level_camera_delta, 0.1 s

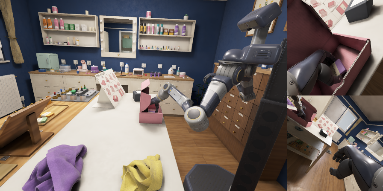R 659 277 1324, -42 91 4, -90 -42 9, 28, tips 15 26 124, 21 69 125, 4 68 125, -12 69 121, -28 71 109. L 76 426 895, -1 100 1, 91 1 -40, 47, tips 15 -15 124, 21 -78 125, 4 -77 125, -13 -75 121, -27 -73 109. Base. Camera 1251, 1 32 95, 100 -5 0

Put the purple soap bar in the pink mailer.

R500500500500500500501t500500500i500501500r500500500 L499506500500500500485t500482497i500511498m500505499r500502500l500500500 B500500500
